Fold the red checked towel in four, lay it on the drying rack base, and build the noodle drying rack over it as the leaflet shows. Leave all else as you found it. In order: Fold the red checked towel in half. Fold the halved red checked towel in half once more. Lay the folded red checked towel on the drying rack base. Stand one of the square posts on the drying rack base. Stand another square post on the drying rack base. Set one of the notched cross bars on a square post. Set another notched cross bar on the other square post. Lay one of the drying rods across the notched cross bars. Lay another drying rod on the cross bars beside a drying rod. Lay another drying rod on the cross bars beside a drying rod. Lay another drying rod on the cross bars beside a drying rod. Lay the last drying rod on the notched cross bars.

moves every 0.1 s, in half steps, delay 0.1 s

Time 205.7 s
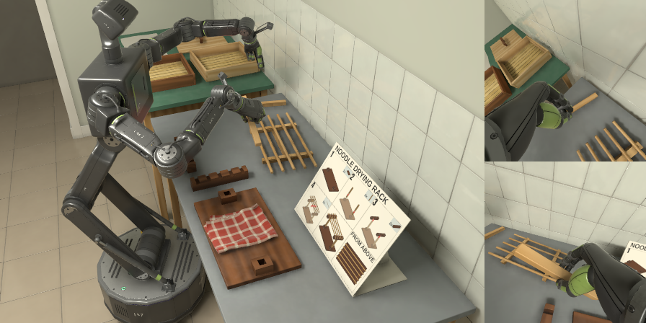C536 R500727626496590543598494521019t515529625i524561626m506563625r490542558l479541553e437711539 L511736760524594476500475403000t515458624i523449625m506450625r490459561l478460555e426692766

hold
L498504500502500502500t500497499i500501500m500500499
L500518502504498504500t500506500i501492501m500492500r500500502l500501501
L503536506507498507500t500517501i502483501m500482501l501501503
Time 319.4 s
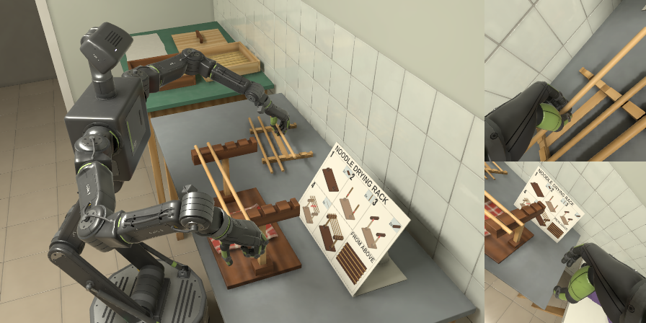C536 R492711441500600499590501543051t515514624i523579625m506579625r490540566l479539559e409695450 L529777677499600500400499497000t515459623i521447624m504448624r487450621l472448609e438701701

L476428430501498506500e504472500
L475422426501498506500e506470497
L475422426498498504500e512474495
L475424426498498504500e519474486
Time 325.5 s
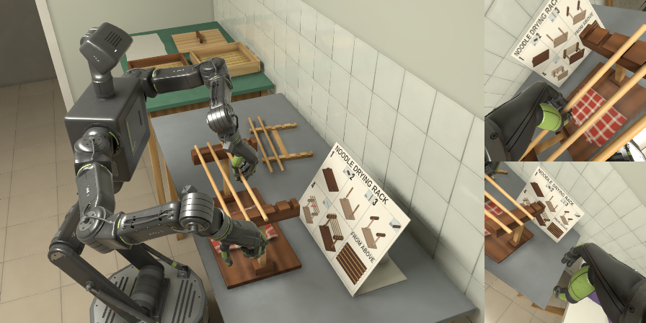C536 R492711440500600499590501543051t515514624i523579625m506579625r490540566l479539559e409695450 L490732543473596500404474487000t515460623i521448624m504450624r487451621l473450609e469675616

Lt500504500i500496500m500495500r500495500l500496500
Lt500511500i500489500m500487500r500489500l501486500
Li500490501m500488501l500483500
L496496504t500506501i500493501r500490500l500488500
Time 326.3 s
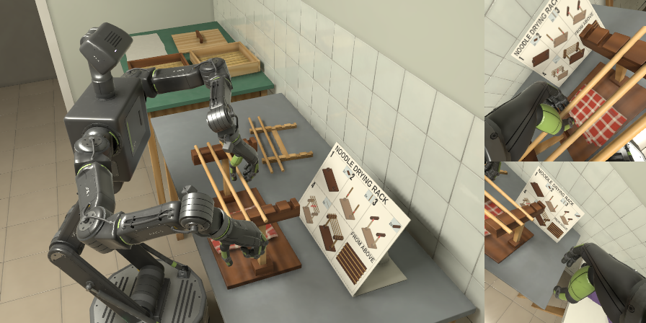C536 R492711440500600499590501543051t515514624i523579625m506579625r490540566l479539559e409695450 L490733543473596500404474487021t515471624i521435625m504435625r487434621l472432610e469676616

L500490504
L502478504
L507466505
L509458515
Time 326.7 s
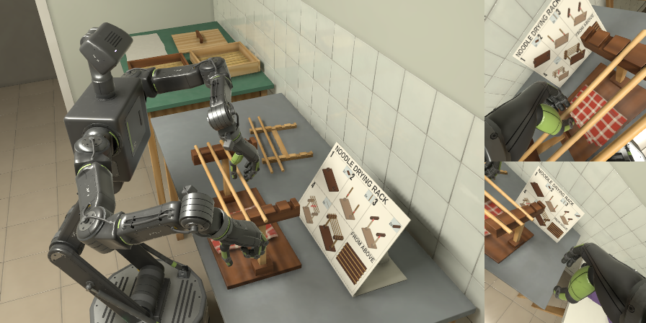C536 R492711440500600499590501543051t515514624i523579625m506579625r490540566l479539559e409695450 L491731543473596500404474487022t515472624i521435625m504435625r487434621l472432610e469675617

L513456531
L517460555500500498500
L517472577500502496500e504482568
L516482593499502494500e503486584
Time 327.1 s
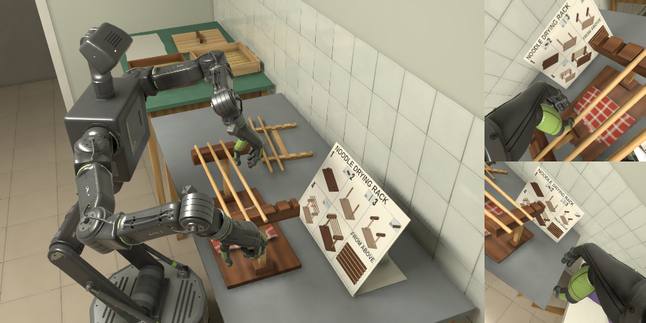C536 R492711440500600499590501543051t515514624i523579625m506579625r490540566l479539559e409695450 L495722551474597500404475487022t515472624i521435625m504434625r487434621l472432610e469671622

L517486603499502494500e500492594
L517488607500502496500e494498597
L518488609500502496500
L517490607502502496500
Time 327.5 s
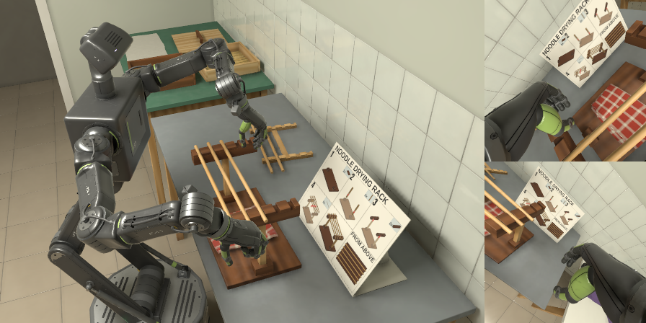C536 R492711440500600499590501543051t515514624i523579625m506579625r490540566l479539559e409695450 L499719573478598499403478489022t515472624i521435625m504434625r487434621l472432610e469669643

L517488607501502494500
L517490607499502494500
L517490607500502496500e466508587
L517494607500502496500e461508582
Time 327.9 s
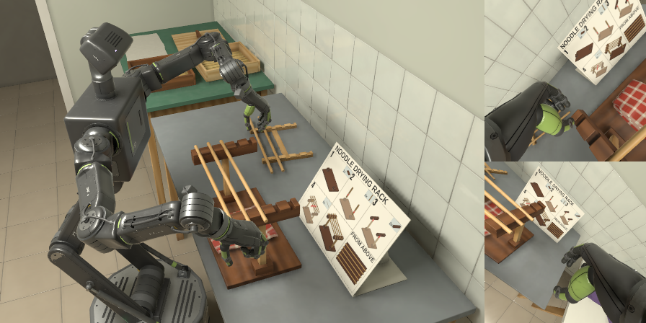C536 R492711440500600499590500543051t515514624i523579625m506579625r490540566l479539559e409695450 L502717593482598500402482490022t515472624i521435625m504434625r487434621l472432610e464671665

L517500605502502496500e459516578
L517516601502502496500e458526572
L516532595499502494500e458532566
L514546587499502494500
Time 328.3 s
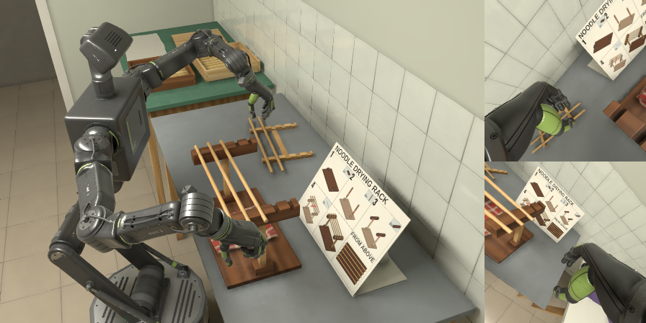C536 R492711440500600499590501543051t515514624i523579625m506579625r490540566l479539559e409695450 L507720618485599500401485492022t515472624i521435625m504434625r487434621l472432610e455674682

L513562581500502496500
L513572577500502496500
L513574577499500494500
L513576577499500494500
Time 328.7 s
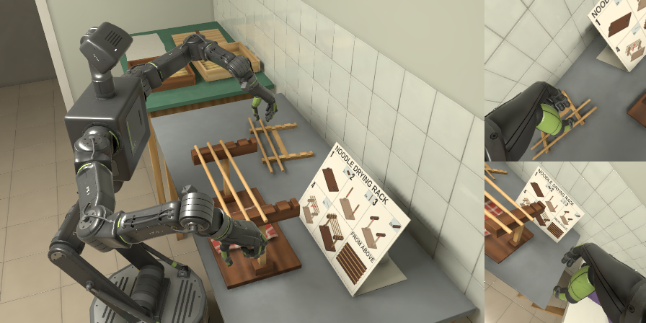C536 R492711440500600499590501543051t515514624i523579625m506579625r490540566l479539559e409695450 L510734635489599500401489493022t515472624i521435625m504434625r487434621l472432610e446683694

L511576575501502494500
L513576575501502494500
L513574575499502494500e464520523
L513574575499502494500
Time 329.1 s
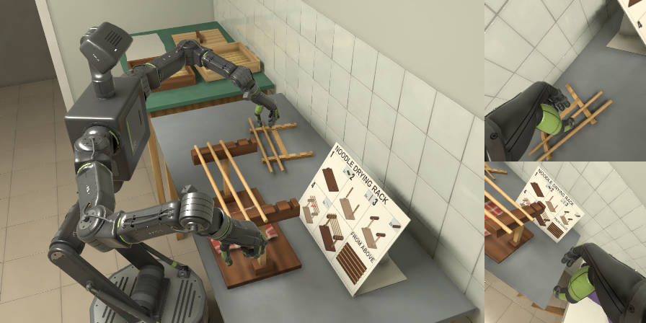C536 R492711440500600499590501543051t515514624i523579625m506579625r490540566l479539559e409695450 L513751651493600500400493494022t515472624i521435625m504434625r487434621l472432610e437691701

L513574575499502494500
L511576575499502494500
L513576577
L512570569499500494500
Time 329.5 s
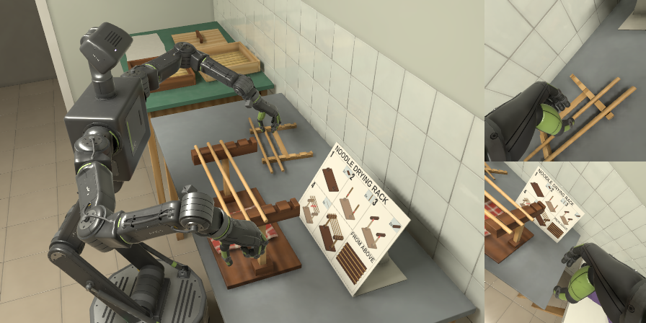C536 R492711440500600499590501543051t515514624i523579625m506579625r490540566l479539559e409695450 L516767667496600500400496496022t515472624i521435625m504434625r487434621l472432610e431696705

L509560561499500494500
L506546548500502496500
L505530532
L502516518500500498500
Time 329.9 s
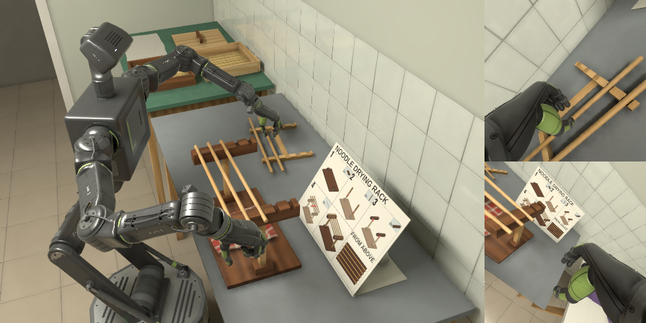C536 R492711441500600499590501543051t515514624i523579625m506579625r490540566l479539559e409695450 L518780679499600500400499497022t515472624i521435625m504434625r487434621l472432610e430700705

hold
hold
hold
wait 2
L500498498
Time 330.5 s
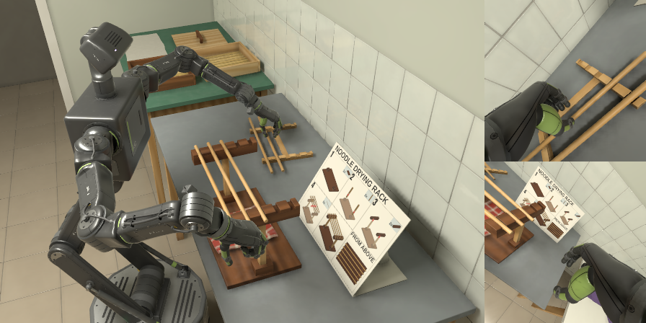C536 R492711440500600499590501543051t515514624i523579625m506579625r490540566l479539559e409695450 L519781681500600500400500497022t515472624i521435625m504434625r487434621l472432610e430700705

hold
hold
hold
L498502500
L498506498
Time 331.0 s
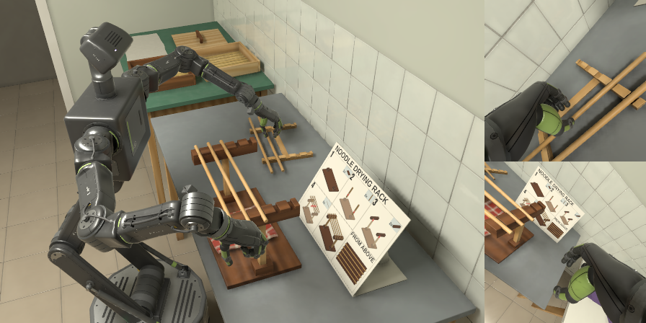C536 R492711440500600499590501543051t515514624i523579625m506579625r490540566l479539559e409695450 L519781681500600500400500497022t515472624i521435625m504434625r487434621l472432610e430700705

L498514498
L498520498
L498524500
L500524500
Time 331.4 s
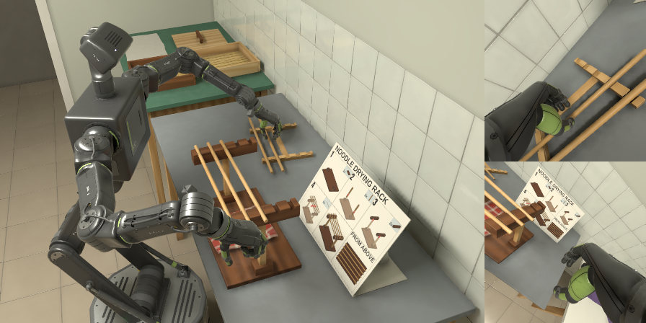C536 R492711440500600499590501543051t515514624i523579625m506579625r490540566l479539559e409695450 L519784680500600500400500497022t515472624i521435625m504434625r487434621l472432610e431702705

L498524500e511504493
L498518500
L500510500502500498500
L498508498
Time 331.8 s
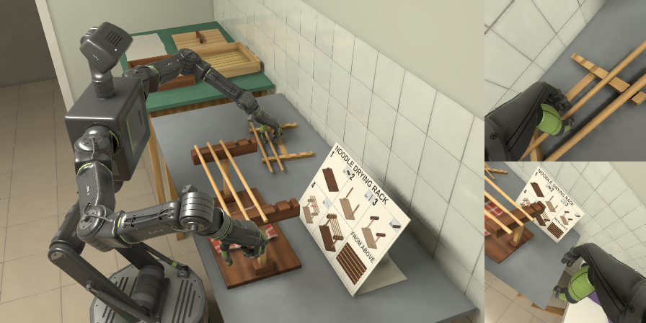C536 R493711440500600499590501543051t515514624i523579625m506579625r490540566l479539559e409695450 L519789680500600500400500497022t515472624i521435625m504434625r487434621l472432610e433703703

hold
hold
hold
Lt500495500i500505500m500504500r500504500l500506500
hold
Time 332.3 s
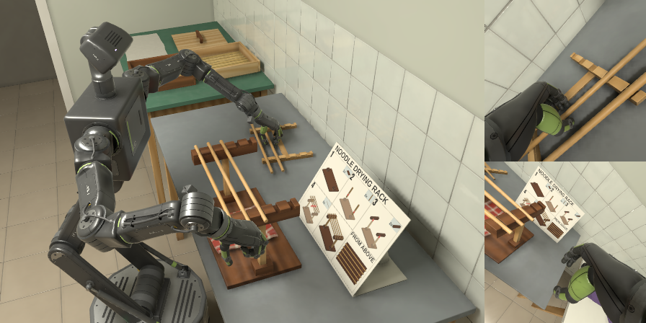C536 R492711440500600499590501543051t515514624i523579625m506579625r490540566l479539559e409695450 L519791680500600500400500497022t515472624i521435625m504435625r487434621l472433610e433703703

Lt500495500i500505500m500505500r500504500l500507500
Lt500496500i500505500m500505500r500504500l500506500
Lt500496500i500505500m500505500r500504500l501506500
Lt500496500i500505500m500505500r500504500l501506499
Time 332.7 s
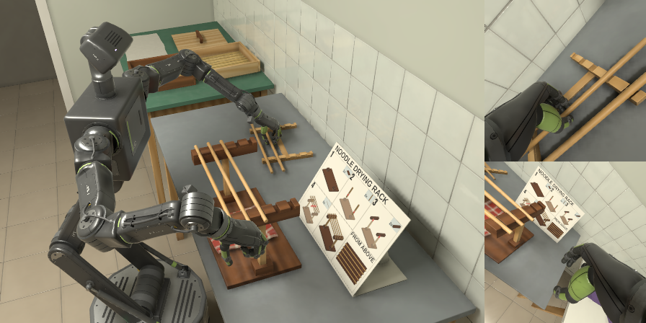C536 R492711440500600499590501543051t515514624i523579625m506579625r490540566l479539559e409695450 L519791680500600500400500497011t515466624i521441626m504440625r487439621l472441610e433703703

Lt499500500i500501500m500505500r500504500
Lm500505500r500504500
Lt500497499i500503499m500501500r500507500l500502500
Lt501491498i500505499r500506500
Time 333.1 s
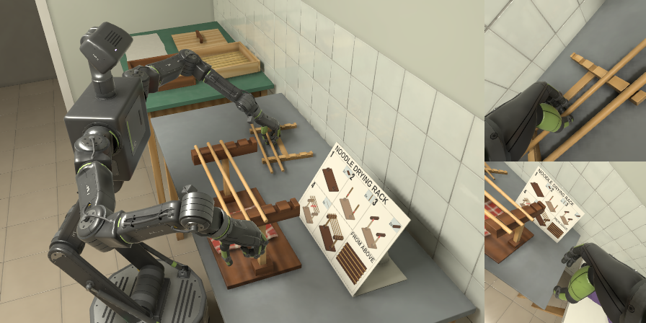C536 R492711440500600499590501543051t515514624i523579625m506579625r490540566l479539559e409695450 L519791680500600500400500497007t515467625i521443626m504446626r487445621l473447609e433703703

Lt501488497i499507498m500500499
Lm500501499r501502499
L498496502m500502499r501503499l500501500
L498492502i500504498r500501500
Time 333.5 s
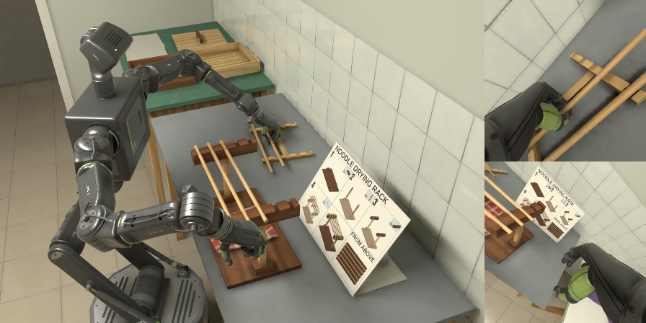C536 R492711440500600499590501543051t515514624i523579625m506579625r490540566l479539559e409695450 L519791680500600500400500497000t516459623i521447625m504446625r488450621l473448609e433703703

L498484500i500505499
L498476500i500504499l500501500
L498474500r500501500
L498474500m500501500
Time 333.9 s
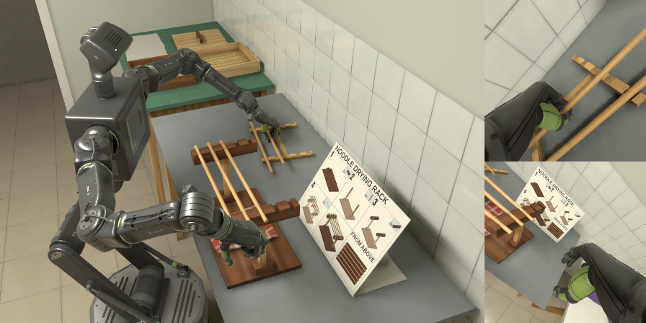C536 R492711440500600499590501543051t515514624i523579625m506579625r490540566l479539559e409695450 L519787680500600500400500497000t516459623i521447625m504448624r487450622l472449609e432702704

L498476500
L498482502
L498490502
L498494500
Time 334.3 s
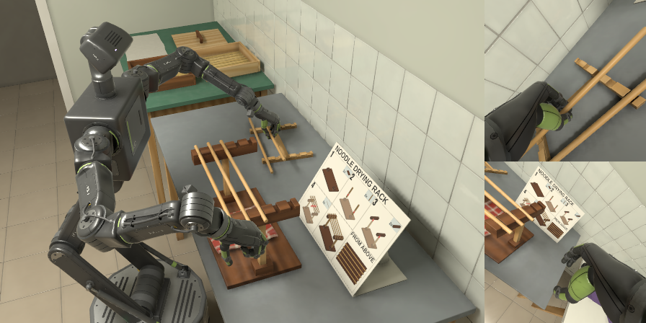C536 R492711440500600499590501543051t515514624i523579625m506579625r490540566l479539559e409695450 L519783680500600500400500497000t516459623i521447625m504448624r487451622l472449609e431701705

hold
L498498500
hold
Lt499495499r501502499l501501500
hold
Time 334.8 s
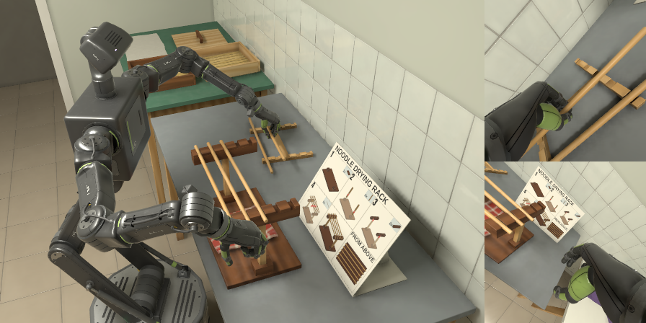C536 R492711440500600499590501543051t515514624i523579625m506579625r490540566l479539559e409695450 L519783680500600500400500497000t516459624i521447625m504448624r487451622l472449609e431701705

L498500500
Lt499494498i500505499r499500500
hold
hold
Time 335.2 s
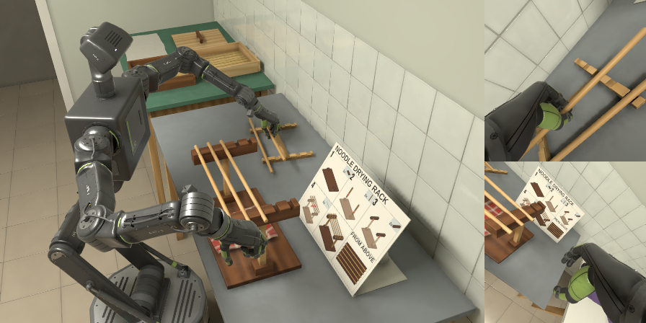C536 R492711440500600499590501543051t515514624i523579625m506579625r490540566l479539559e409695450 L519783680500600500400500497000t515460624i521447625m504448624r488451621l473450609e431701705

L495488492
L494476482500500502500m500501500r501501500
L493460468
L492444455498498504500
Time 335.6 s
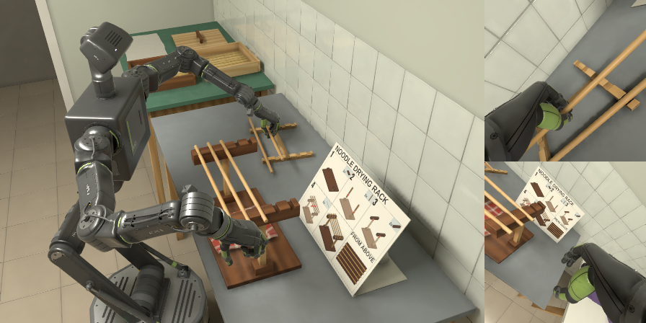C536 R492711441500600499590501543051t515514624i523579625m506579625r490540566l479539559e409695450 L518780678499600500400499497000t515461624i521448626m504449624r487451622l473450609e431700705

L489428441
L488418431500498504500e514476495
L488416429501498506500e523472490
L488416427499498506500
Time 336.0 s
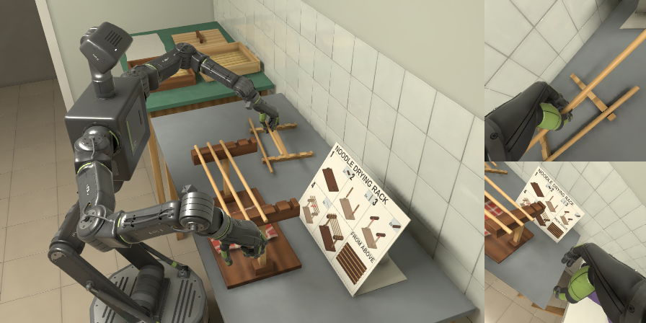C536 R492711440500600499590501543051t515514624i523579625m506579625r490540566l479539559e409695450 L516765664497600500400497495000t515461624i521448626m504449624r488451622l473450609e431697705

L488418427499500506500
L488418429499500506500
L488416429499498506500
L488416429501498506500
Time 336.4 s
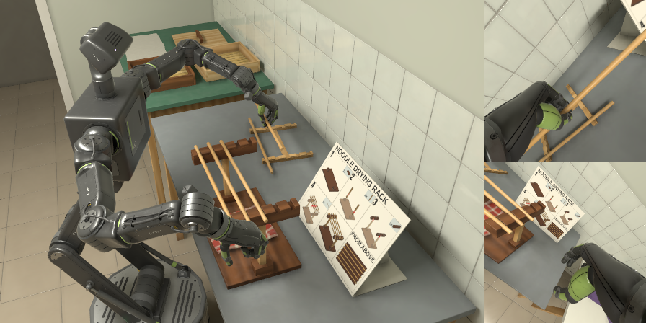C536 R492711440500600499590501543051t515514624i523579625m506579625r490540566l479539559e409695450 L514747648493600499400492494000t515461624i521448626m504449624r488451622l473450609e437691702

L488416429501498506500e543462464
L488418427499498506500e543458460
L488418427498498504500e542454454
L488422427498498504500
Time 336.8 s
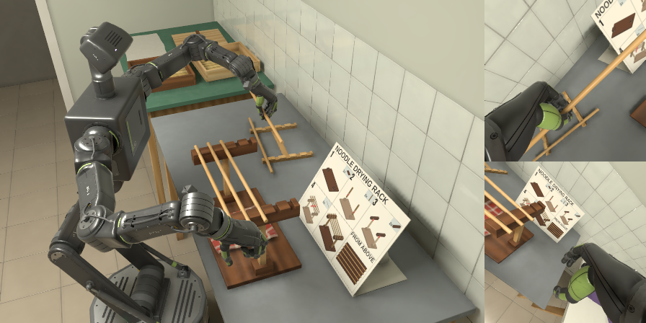C536 R492711440500600499590501543051t515514624i523579625m506579625r490540566l479539559e409695450 L512729632488599499401488493000t515461624i521448626m504449624r488451622l473450609e446684694

L487432423499498506500
L487448417501498506500
L486470409501498506500
L483490403e543476424
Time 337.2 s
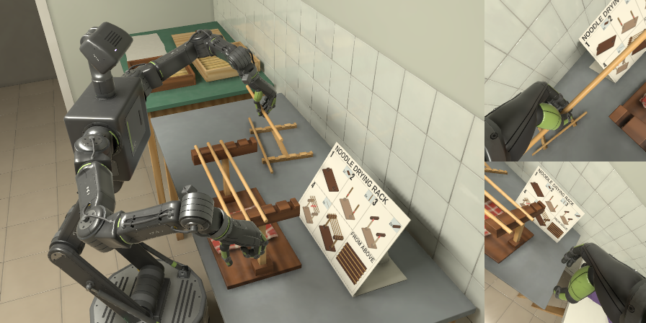C536 R492711440500600499590501543051t515514624i523579625m506579625r490540566l479539559e409695450 L510716614485599499402485491000t515461624i521448626m504449624r488451622l473450609e455675682

L483504397498498504500t501493498r500501499l499501499e541482420
L483510397498498504500e539490416
L483518397499498506500e536496410
L483518397499498506500e532500407
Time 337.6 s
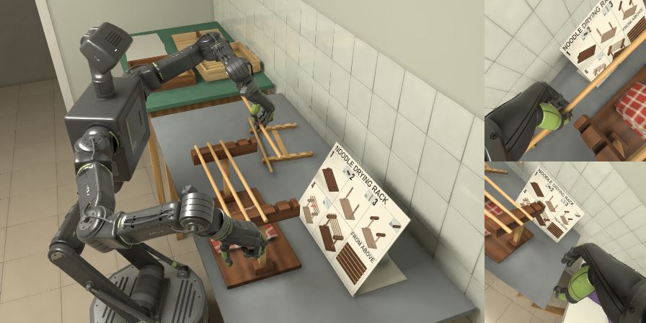C536 R492711440500600499590501543051t515514624i523579625m506579625r490540566l479539559e409695450 L506718592481598498402481490000t516461624i521448626m504449624r488452621l472450609e464671665

L483518395498498504500e527502401
L483518395498498504500e521506400
L483520397498498504500e513508400
L483518399498498504500t500493498l501500500e507510397
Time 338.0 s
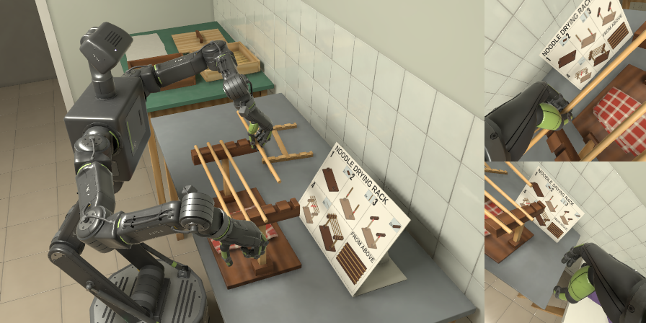C536 R492711440500600499590501543051t515514624i523579625m506579625r490540566l479539559e409695450 L503722568477597498403477488000t516461624i521448626m504449624r488452621l472450609e470671644

L484516409498500504500e502512405
L485512423498500504500e497512418
L489508447
L493504468498498500500
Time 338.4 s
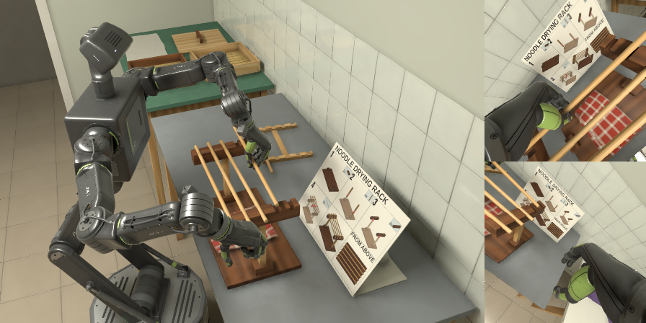C536 R492711440500600499590501543051t515514624i523579625m506579625r490540566l479539559e409695450 L500726549474596497404473488000t516460624i521448626m504449624r488451621l473450609e470673625

L497500488
hold
hold
L496498502
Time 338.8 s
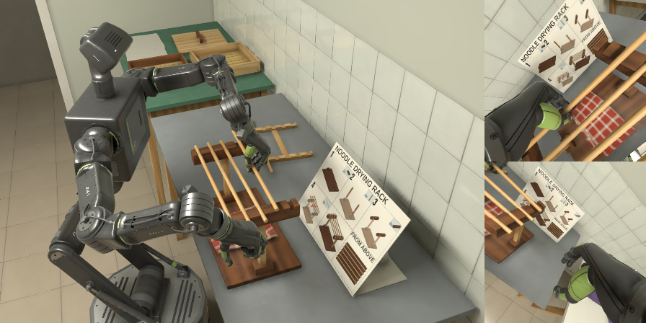C536 R492711440500600499590501543051t515514624i523579625m506579625r490540566l479539559e409695450 L500726546474596496404473487000t516460624i521448626m504449624r488451621l473450609e470674620

hold
L498504502
L498510502500498500500
L498512504500496500500
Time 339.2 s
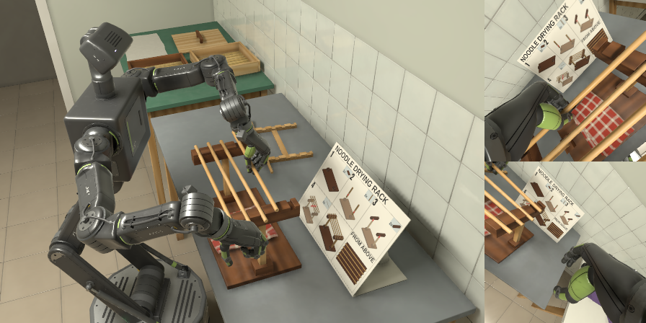C536 R492711440500600499590501543051t515514624i523579625m506579625r490540566l479539559e409695450 L500727546474596496405473487000t516460624i521448626m504449624r488451621l473450609e470674620

L500510504500496500500
L500510504
L500512502
L500514504
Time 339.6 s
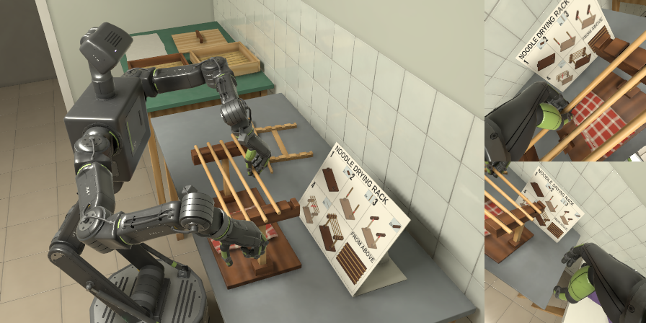C536 R492711440500600499590501543051t515514624i523579625m506579625r490540566l479539559e409695450 L500730546474596496405473485000t516460624i521448626m504449624r488451621l473450609e470676620

L500512504
L500506504
hold
hold
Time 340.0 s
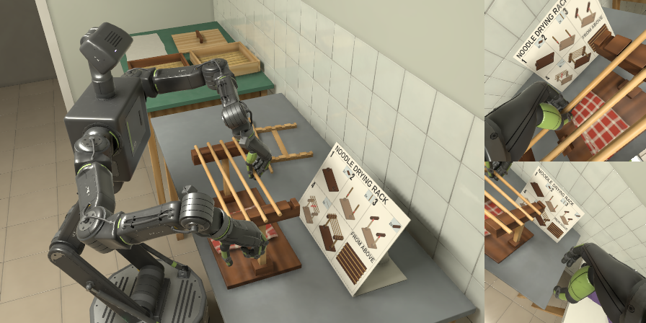C536 R493711440500600499590501543051t515514624i523579625m506579625r490540566l479539559e409695450 L501733546474596496405473485000t516460624i521448626m504449624r488451621l472450609e471678620

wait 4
L496496504
hold
hold
hold
L498498502t500497499i500503499r500500501
Lt500499500i500501500r500501500
Lt500502500i500498500m500498500r500498500l500498500
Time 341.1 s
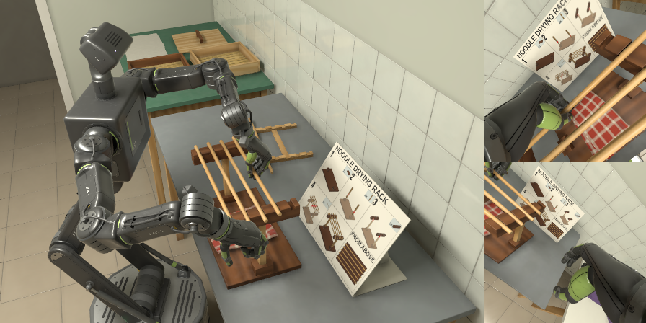C536 R492711440500600499590501543051t515514624i523579625m506579625r490540566l479539559e409695450 L501733546474596496405473485000t516460624i521448626m504449624r487451621l472450609e471677620

Lt500504500i500495500m500495500r500495499l499497500
Lt500510499i500488499m500488500r500484501l499487501
Lt500510500i500488500m500488501r500488500l501489500
Lt500506500i500493500r500491500l500489500
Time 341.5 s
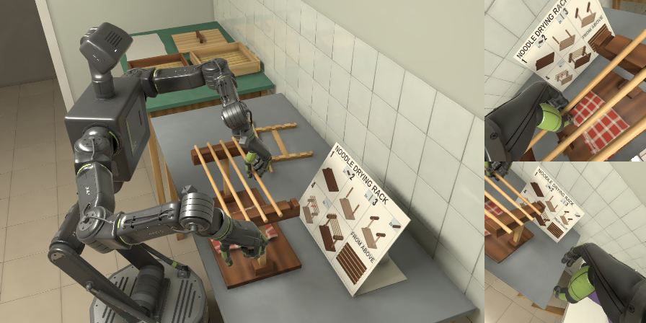C536 R492711440500600499590501543051t515514624i523579625m506579625r490540566l479539559e409695450 L501733546474596496405473485008t516466624i521442626m504443624r487444622l472444609e471677620

Lr500496500l500493500
Lr500497500
Lt499500500m500499500
L498500504
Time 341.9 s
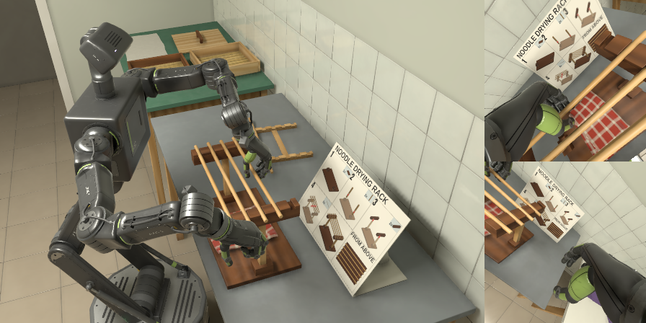C536 R492711440500600499590501543051t515514624i523579625m506579625r490540566l479539559e409695450 L501733546474596496405473485022t516472624i521435626m504435625r487434622l472432609e471677620

hold
L498496502
L500490502
L502478504
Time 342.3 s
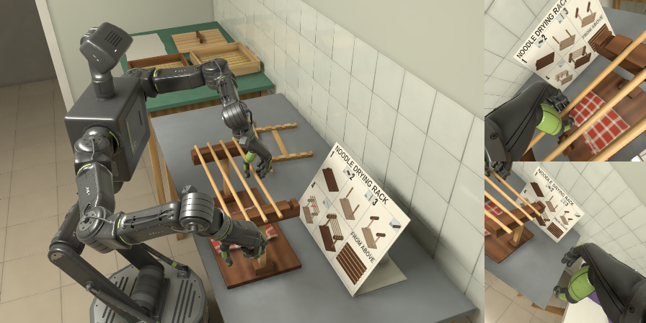C536 R492711440500600499590501543051t515514624i523579625m506579625r490540566l479539559e409695450 L501732546474596496405473485022t515472624i521435626m504435625r487434622l472432609e471678620

L507464507
L510456519
L509454537500500498500
L507462562500502496500e501476552
